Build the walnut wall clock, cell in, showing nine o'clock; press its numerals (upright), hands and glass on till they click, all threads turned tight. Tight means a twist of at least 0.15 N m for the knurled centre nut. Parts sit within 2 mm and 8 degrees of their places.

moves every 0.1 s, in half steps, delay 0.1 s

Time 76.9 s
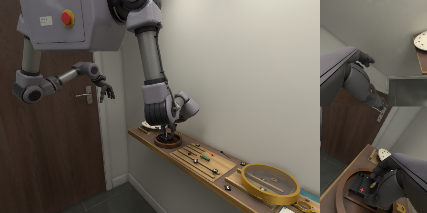C516 R509609476481598502440487579041t515519624i523575625m505575625r489540566l473537560e500547388 L414571527500600500464500407096t515512623i526395624m505394625r484394622l460398603e349543449

Rm500508500
hold
hold
hold
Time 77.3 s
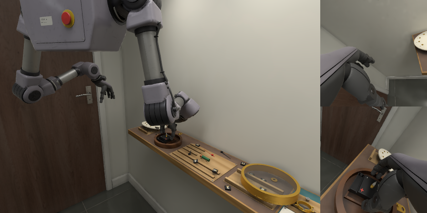C516 R509609476481598502440487579063t515508624i524586625m505586625r489540566l473537560e500547388 L414571527500600500464500407096t515512623i526395624m505394625r484394622l460398603e349543449

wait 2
R492500502499498490500t500497500i500503500m500503500
R485500505498498480500
R478498505498498475500
R482500504498498475500
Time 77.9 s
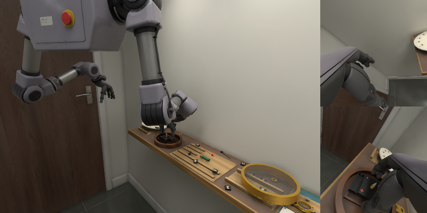C516 R508610477488599501439492578068t515506624i524588625m505588625r489540566l473537560e495548389 L414571527500600500464500407096t515512623i526395624m505394625r484394622l460398603e349543449

R492506502499498484500
R498512501
R500516500
R500514500
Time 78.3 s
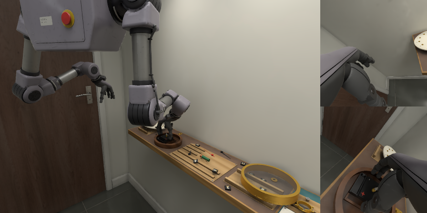C516 R507611477500600500437500578069t515505624i524589625m505589625r489540566l473537560e486549391 L414571527500600500464500407096t515512623i526395624m505394625r484394622l460398603e349543449

R498512501
R501506502
hold
hold
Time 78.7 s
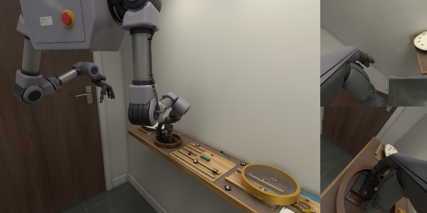C516 R506613477500600500437500578069t515505624i524589625m505589625r489540566l473537560e486549391 L414571527500600500464500407096t515512623i526395624m505394625r484394622l460398603e349543449

hold
Rt500504500i500495500m500496500
Rt500506500i499494500m500495500
Ri499494500m500495500
Rt500505500i499494500m500495500
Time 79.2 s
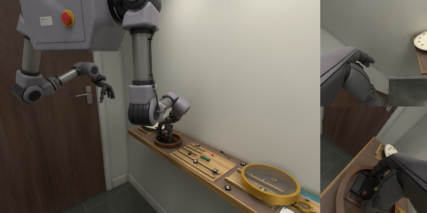C516 R506613477500600500437500578059t515510624i524583625m505585625r489540566l473537560e486549392 L414571527500600500464500407096t515512623i526395624m505394625r484394622l460398603e349543449

Rt500504500i499494500m500495500
Rt500504500m500495500
Rt500499500i500501500m500495500
Rt501500500i500500501m500499500
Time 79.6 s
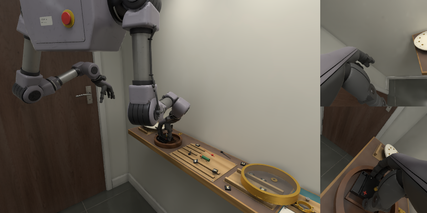C516 R506613477500600500437500578054t515511624i523580625m505579625r489540566l473537560e486549392 L414571527500600500464500407096t515512623i526395624m505394625r484394622l460398603e349543449

Rt501509499i500496500m500497499r500500499l500501499
Rt501519498i499491499m500494498r500500497l500500497
Rt501524496i499489498m500490497
Rt501522497m500490498r500500497l500500497
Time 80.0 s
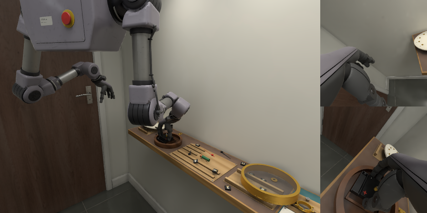C516 R506613477500600500437500578051t515513624i523579625m505579625r489540564l473537557e486549391 L414571527500600500464500407096t515512623i526395624m505394625r484394622l460398603e349543449

Rt502523497i499488499m500489498r500500497
Rr500500497l500500498
Ri499488498r500500497l500500498
hold
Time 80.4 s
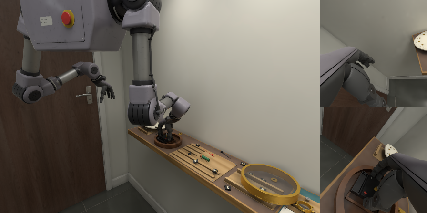C516 R506613477500600500437500578051t514513624i523579626m505579625r489540560l473537555e486549392 L414571527500600500464500407096t515512623i526395624m505394625r484394622l460398603e349543449

Rr500501497l500501498
R506496498501502504500
R513488496501502515500
R519482494501502523500t502523496r500501498l500501498
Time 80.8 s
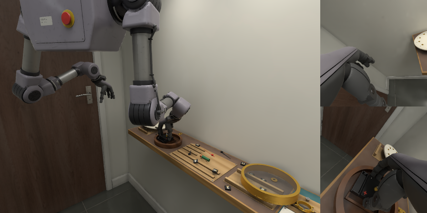C516 R507612477495600500438497578051t514513624i523578625m505579625r488541557l473538553e490549390 L414571527500600500464500407096t515512623i526395624m505394625r484394622l460398603e349543449

R519482494502502527500
R511488494503502522500
hold
Rr500501500l500501499
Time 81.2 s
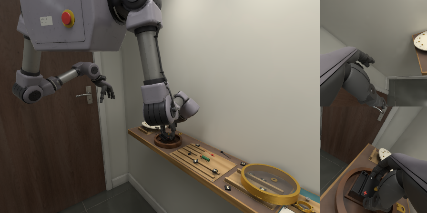C516 R509609476482598502440487579051t514513624i523578625m505579625r488542556l472539551e499547388 L414571527500600500464500407096t515512623i526395624m505394625r484394622l460398603e349543449

hold
hold
R501502502498500501500
R499504503496500501500
R497506503496500501500
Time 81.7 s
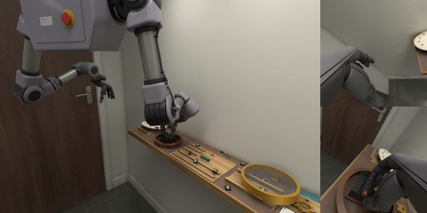C516 R509610476481598501440488579051t514513624i523578625m505579625r488543556l472540550e500547389 L414571527500600500464500407096t515512623i526395624m505394625r484394622l460398603e349543449

R498508501
R500508500
R502506499
R502504499
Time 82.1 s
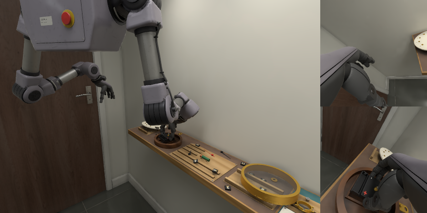C516 R509611476481598500440488579051t514513624i523578625m505579625r488543556l472540550e499548390 L414571527500600500464500407096t515512623i526395624m505394625r484394622l460398603e349543449

R504502499
R506500500
R508500499
R506502500499500498500
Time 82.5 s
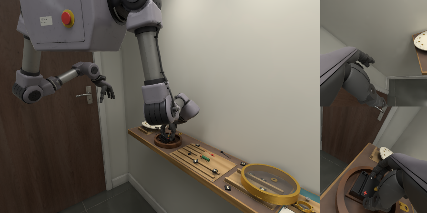C516 R510612476481598500440488579051t514513624i523578625m505579625r488543556l472540550e500548390 L414571527500600500464500407096t515512623i526395624m505394625r484394622l460398603e349543449

R500504500499500490500
R496506499499500485500
R494506500499498484500
R496506499498498482500
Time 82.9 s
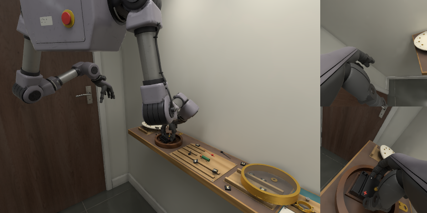C516 R510613476486599499439492579051t514513624i523578625m505579625r488543556l472540550e497548390 L414571527500600500464500407096t515512623i526395624m505394625r484394622l460398603e349543449

R496506501498500482500
R496506499498500486500
R496504499
R500504500
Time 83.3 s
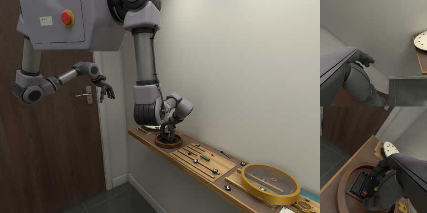C516 R510614476499600498438501579051t514513624i523578625m505579625r488543556l472540550e490549391 L414571527500600500464500407096t515512623i526395624m505394625r484394622l460398603e349543449

R500504500499500498500
R500504500t503523496
hold
R499502498500500500500
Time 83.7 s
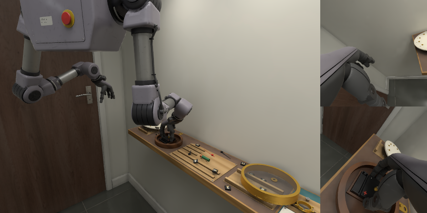C516 R510615476500600498438502579051t514513624i523578625m505578625r488543556l472540550e489549391 L414571527500600500464500407096t515512623i526395624m505394625r484394622l460398603e349543449

hold
hold
Rt501512499i500494500m500495499
Rt500499500i500499500m500499500
R500500500i500501500m500501500
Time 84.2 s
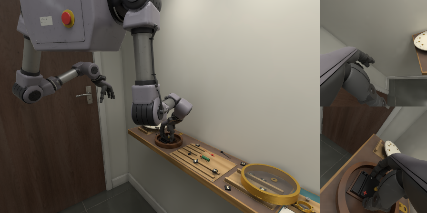C516 R510615476500600498438501579051t515512625i523579625m505579625r488543556l472540550e489549391 L414571527500600500464500407096t515512623i526395624m505394625r484394622l460398603e349543449

hold
Rt501500500i500501500m500501500
Ri500501500m500502500
Rt500496500i501505500m500506500
Rt500493500i501507500m500509500r500498505l500499504
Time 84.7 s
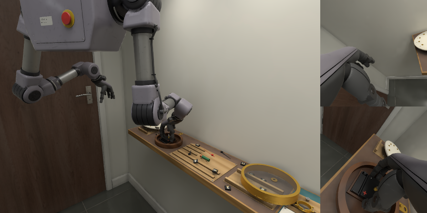C516 R510615476500600498438501579057t515510625i524582625m505582625r488543556l472540550e489549391 L414571527500600500464500407096t515512623i526395624m505394625r484394622l460398603e349543449

Rt500495500m500507500r500499505l501497505
R500500500t500499500m500502500r500499505l501498506
R500498500r500499505l500499505
R500494500r500499505l500500504
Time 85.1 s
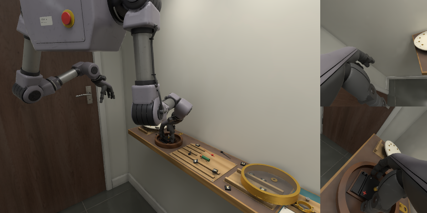C516 R510615476500600498438502579067t515505625i524587625m505588625r488541561l473537556e489549391 L414571527500600500464500407096t515512623i526395624m505394625r484394622l460398603e349543449

R500488500
R500478500
R500468500
R500458500
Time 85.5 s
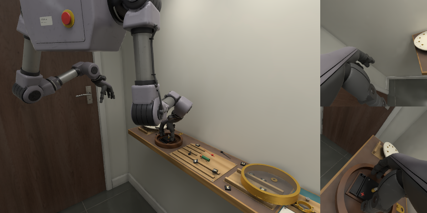C516 R509610476500600498438502579066t515506625i524587625m505587625r489540566l473537559e489549390 L414571527500600500464500407096t515512623i526395624m505394625r484394622l460398603e349543449

R500454500
R500462500
R499476498
R500490500
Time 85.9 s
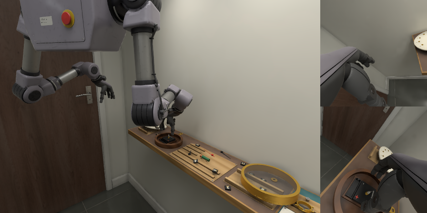C516 R510603476500600498438502579066t515506625i524587625m505587625r489540566l473537559e489549389 L414571527500600500464500407096t515512623i526395624m505394625r484394622l460398603e349543449

hold
R500500500
hold
Ri500501500m500499500
Rt500496500i500505501m500488498
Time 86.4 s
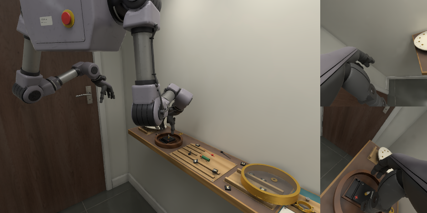C516 R510602476500600498438502579066t515506625i524587625m505587625r489540566l473537559e490549389 L414571527500600500464500407096t515512623i526395624m505394625r484394622l460398603e349543449

Rt500489500i501511501m500467481
Rt500484499i501514499m500461463
Rt500486498i501511498m500472458
hold
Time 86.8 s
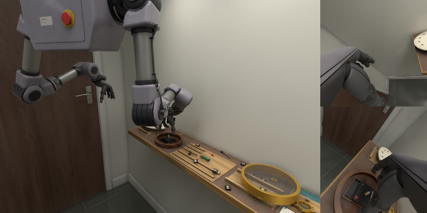C516 R510602476500600498438502579067t515493624i525601626m505549597r489540566l473537559e490549389 L414571527500600500464500407096t515512623i526395624m505394625r484394622l460398603e349543449

Rm500497489
Rm500499494
hold
hold
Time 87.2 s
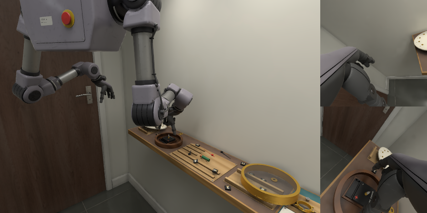C516 R510602476500600498438502579071t515488623i526604624m505543576r489540566l473537559e490549389 L414571527500600500464500407096t515512623i526395624m505394625r484394622l460398603e349543449

R508500493501508502500t501505501i500497501m500500499
R517498486501516502500t500510501i499492501
R524496477501526502500t500512501i499489501
R527496474503534501500t500512500i499489500
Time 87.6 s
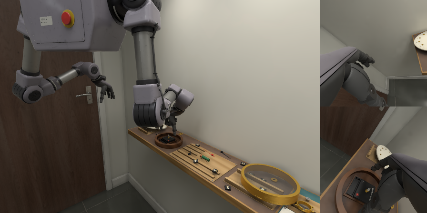C516 R512602473498600498447501585058t515497624i525596626m505543575r489540566l473537559e492547384 L414571527500600500464500407096t515512623i526395624m505394625r484394622l460398603e349543449

R531496471503542503500t500511500i499490500
R532496469503548503500t500511500i499490500
R532496470504554505500t500511500i499489500
R531496471504556505500t500511500i499489500
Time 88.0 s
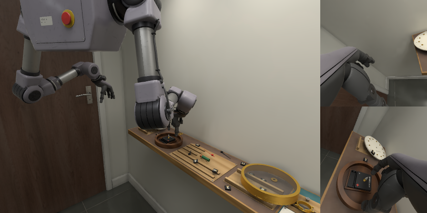C516 R518601468496600501473498596040t515509624i524585626m505543575r489540566l473537559e494545375 L414571527500600500464500407096t515512623i526395624m505394625r484394622l460398603e349543449

R529496472503556503500t500511500i499489500
R527496474503554503500t500509500i499489500
R525496475504554505500t500507500i500495500
R525498475502554506500t500506500i500495500
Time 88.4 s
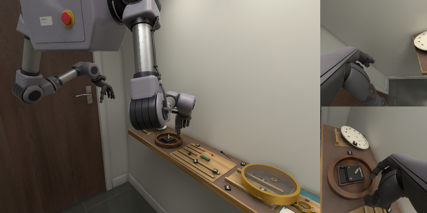C516 R524600463493600505513496599021t515521624i523571626m505543575r489540566l473537559e492541365 L414571527500600500464500407096t515512623i526395624m505394625r484394622l460398603e349543449

R525498475501554504500t500502500i500496500
R525498475503556503500t500502500
R525498475503556503500t500503500i499495499m500500499
R525498475502554506500t500499500i500499500
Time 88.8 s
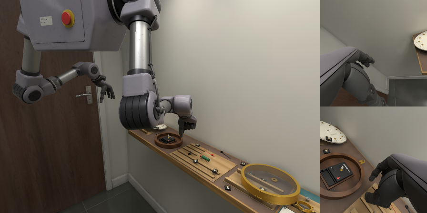C516 R530599458493599510550495586015t515525624i522566626m505543575r489540566l473537559e487539360 L414571527500600500464500407096t515512623i526395624m505394625r484394622l460398603e349543449

R527496474502554506500t500502500i500498500
R527496474503556503500t500500501i500502500
R529498472503556503500t500501500m500500501
R528498470504554505500
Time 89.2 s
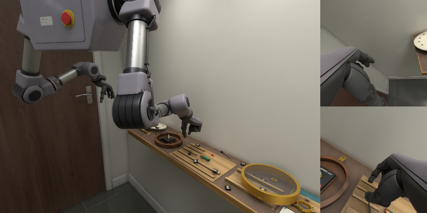C516 R536598452494599516583496556013t515526625i522566625m505543574r489540566l473537559e482538359 L414571527500600500464500407096t515512623i526395624m505394625r484394622l460398603e349543449

R529496472502550506500
R529496474501546504500
R526498477503540503500
R524498477503532503500
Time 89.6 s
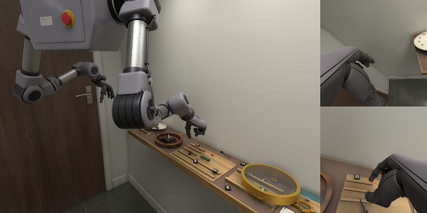C516 R542598446496598519596498527013t515527624i522566625m505543575r489540566l473537559e484537358 L414571527500600500464500407096t515512623i526395624m505394625r484394622l460398603e349543449

R520498479501524502500
R516496484500518500500
R510498491500510500500
hold
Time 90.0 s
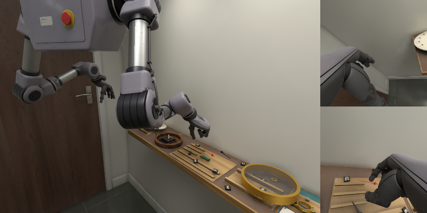C516 R545597443498598521599499513013t515527624i522566625m505543575r489540566l473537559e486537357 L414571527500600500464500407096t515512623i526395624m505394625r484394622l460398603e349543449

hold
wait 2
B493497505
B482493513
B468488523
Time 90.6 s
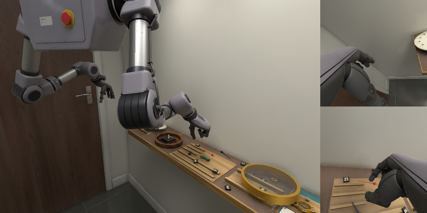C516 R545597443498598521599499514013t515527624i522566625m505543575r489540566l473537559e486537356 L413570526500600500465500406096t515512623i526395624m505394625r484394622l460398603e348543448

B457483530
B448479537
B442476541
B440475542
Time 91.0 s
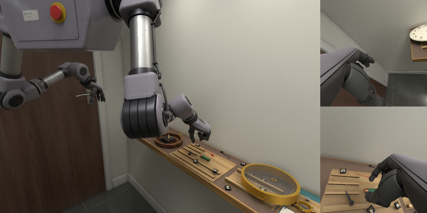C516 R543597433496598520597499523013t515527624i522566625m505543575r489540566l473537559e491537344 L404571503500600500474500404096t515512623i526395624m505394625r484394622l460398603e346543424

B442476541
B448478538
B454481533
B465486525
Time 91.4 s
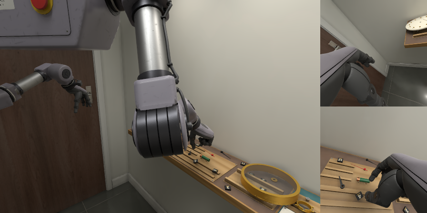C516 R541597419494598519594499535013t515527624i522566625m505543575r489540566l473537559e502537322 L394571471500600500486500401096t515512623i526395624m505394625r484394622l460398603e347543381

B477491516
B491496507
hold
hold
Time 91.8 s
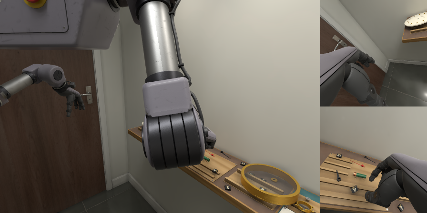C516 R541597416493598519592499538013t515527624i522566625m505543575r489540566l473537559e505537318 L392571464500600500489500401096t515512623i526395624m505394625r484394622l460398603e348543372

hold
hold
hold
hold
R510508511
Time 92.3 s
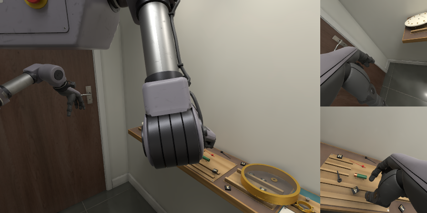C516 R541597416493598519593499538013t515527624i522566625m505543575r489540566l473537559e505537318 L392571464500600500489500401096t515512623i526395624m505394625r484394622l460398603e348543373

R521518527
R536530545
R543540553
R542546551
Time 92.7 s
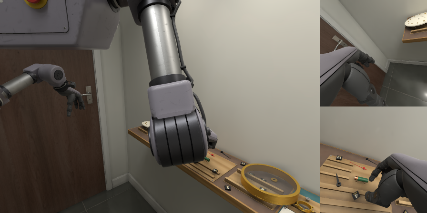C516 R546602423493598519593499538013t515527624i522566625m505543575r489540566l473537559e510540327 L392571464500600500489500401096t515512623i526395624m505394625r484394622l460398603e348543373

R536546545500502500500
R522540529
R511534515
R503520503
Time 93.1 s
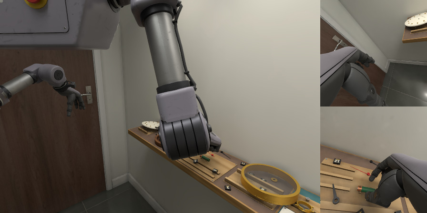C516 R552610431493598519593500537013t515527624i522566625m505543575r489540566l473537559e512543335 L392571464500600500489500401096t515512623i526395624m505394625r484394622l460398603e348543373

hold
hold
hold
hold
R499504498
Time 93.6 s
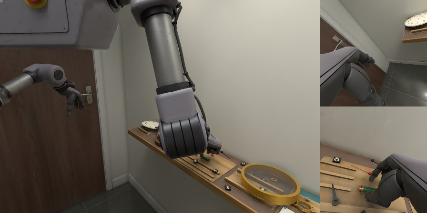C516 R552612431493598519593499537013t515527624i522566625m505543575r489540566l473537559e512544336 L392571464500600500489500401096t515512623i526395624m505394625r484394622l460398603e348543373

R499506498497498499500
R497510499
R498510501
R500512500
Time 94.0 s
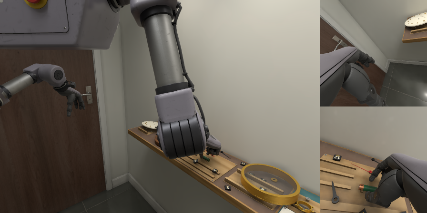C516 R552614431493598518593499538013t515527624i522566625m505543575r489540566l473537559e511544337 L392571464500600500489500401096t515512623i526395624m505394625r484394622l460398603e348543373

R503512501
R500512500
R500508500
R500506500
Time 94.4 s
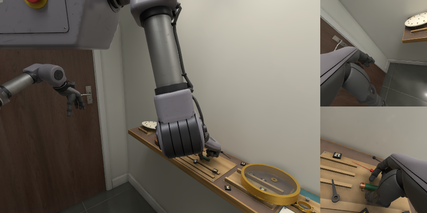C516 R552617431493598518592499538013t515527624i522566625m505543575r489540566l473537559e510544338 L392571464500600500489500401096t515512623i526395624m505394625r484394622l460398603e348543373

hold
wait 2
Rt500504500i500497500
Ri500496500
Rt500505500
